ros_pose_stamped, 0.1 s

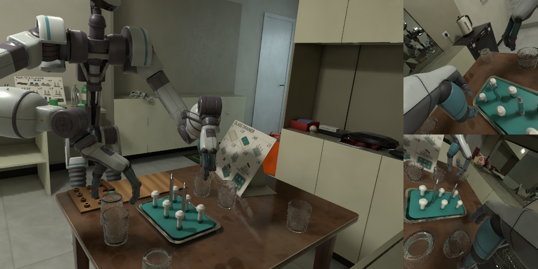R 675 -100 160, 0 1 -100, 63 78 1, 103, tips 22 -4 153, 34 120 154, 9 119 154. L 680 224 185, -2 -1 -100, -93 38 1, 13, tips 21 -34 153, 23 -82 155, 9 -54 93. Base. Camera 1494 -330 572, -81 53 -24, 53 85 7
right_pose: {position: {x: 0.6751, y: -0.0997, z: 0.1598}, orientation: {x: 0.335, y: 0.942, z: 0.005, w: 0.000}}
right_gripper: {position: 0.1027}
right_thumb: {thumb_x: 0.0215, thumb_y: -0.0037, thumb_z: 0.1531}
right_index: {index_x: 0.0336, index_y: 0.1195, index_z: 0.1544}
right_middle: {middle_x: 0.0089, middle_y: 0.1192, middle_z: 0.1544}
left_pose: {position: {x: 0.6804, y: 0.2241, z: 0.1850}, orientation: {x: 0.559, y: -0.829, z: -0.001, w: 0.009}}
left_gripper: {position: 0.0133}
left_thumb: {thumb_x: 0.0212, thumb_y: -0.0342, thumb_z: 0.1530}
left_index: {index_x: 0.0230, index_y: -0.0815, index_z: 0.1547}
left_middle: {middle_x: 0.0088, middle_y: -0.0543, middle_z: 0.0931}
base: {forward: 0.0000, left: 0.0000, turn_left: 0.000}

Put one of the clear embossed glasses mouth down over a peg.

right_pose: {position: {x: 0.6742, y: -0.1018, z: 0.1478}, orientation: {x: 0.334, y: 0.943, z: 0.004, w: 0.001}}
right_thumb: {thumb_x: 0.0218, thumb_y: -0.0035, thumb_z: 0.1527}
right_index: {index_x: 0.0336, index_y: 0.1196, index_z: 0.1543}
right_middle: {middle_x: 0.0089, middle_y: 0.1188, middle_z: 0.1543}
left_pose: {position: {x: 0.6809, y: 0.2247, z: 0.1846}, orientation: {x: 0.559, y: -0.829, z: -0.002, w: 0.009}}
left_gripper: {position: 0.0134}
left_thumb: {thumb_x: 0.0211, thumb_y: -0.0336, thumb_z: 0.1530}
left_index: {index_x: 0.0232, index_y: -0.0811, index_z: 0.1547}
left_middle: {middle_x: 0.0080, middle_y: -0.0549, middle_z: 0.0924}
base: {forward: 0.0002, left: 0.0000, turn_left: 0.000}
